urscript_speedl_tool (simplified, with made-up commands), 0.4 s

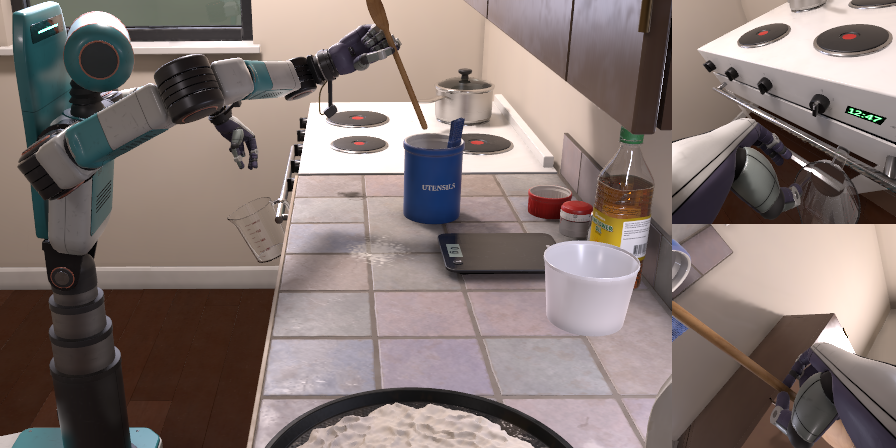R 117 256 1579, 70 -30 -65, 60 -26 76, 0, tips 18 37 104, 19 58 103, 7 32 70, -8 29 65, -17 31 57. L -248 649 2078, 15 90 -40, -51 -27 -81, 34, tips 15 -23 122, 23 -72 123, 6 -72 123, -9 -32 78, -18 -32 70. Camera 1519, 0 37 93, 100 1 0

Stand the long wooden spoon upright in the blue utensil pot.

right: speedl(in_tool([0.216, 0.040, -0.015, -0.01, 0.33, -0.34]), a=5)
right: rq_move(255)
right: set_thumb([0.000, 0.000, 0.000])
right: set_index([0.000, 0.000, 0.000])
right: set_middle([0.000, 0.000, 0.000])
right: set_ring([0.000, 0.000, 0.000])
right: set_little([0.000, 0.000, 0.000])
left: speedl(in_tool([0.000, 0.000, 0.000, 0.00, 0.00, 0.00]), a=5)
left: rq_move(161)
left: set_thumb([0.000, 0.000, 0.000])
left: set_index([0.000, 0.000, 0.000])
left: set_middle([0.000, 0.000, 0.000])
left: set_ring([0.000, 0.000, 0.000])
left: set_little([0.000, 0.000, 0.000])
